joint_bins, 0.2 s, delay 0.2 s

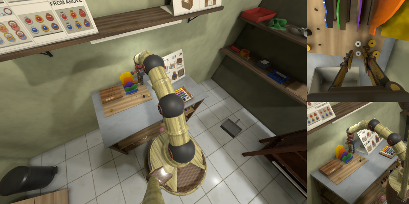R joints 8 47 19 59 0 54 74, 780 -107 41, 1 0 -100, 99 12 1, 30. Torso joints 191. Base. Camera 42 156 868, 46 -26 -85, -49 -87 0

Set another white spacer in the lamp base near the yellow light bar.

128 128 128 128 128 128 128 0 128 128 128 128
